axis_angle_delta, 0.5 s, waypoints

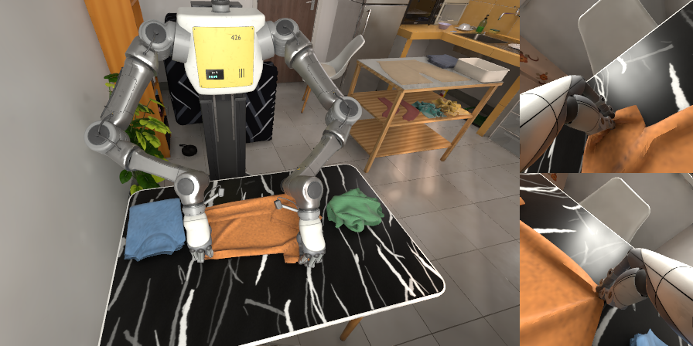R 674 -154 747, 0 0 -100, 100 0 0, 0, tips 18 49 133, 27 56 136, 3 51 133, -11 50 131. L 756 140 748, 0 0 -100, -100 0 0, 0, tips 17 -44 135, 26 -56 136, 9 -55 135, -11 -52 131. Base. Camera 1094 -113 1461, -71 20 -67, 23 97 4

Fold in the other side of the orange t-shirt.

right position: -0.2 0.1 1.3; rotation: -0.11 -0.98 -0.17 2.6; thumb: 0.5 3.8 -2.4; index: -1.0 -2.9 -1.5; middle: 0.3 -0.8 -0.5; ring: 0.0 0.2 0.0
left position: -0.9 0.0 2.4; rotation: 0.44 0.87 0.24 0.1; gripper: 0.0; thumb: 0.7 -4.8 -2.9; index: -0.8 2.7 -1.5; middle: -0.3 1.2 -0.7; ring: 0.0 -0.1 0.0
base: 0.0 0.0 0.0
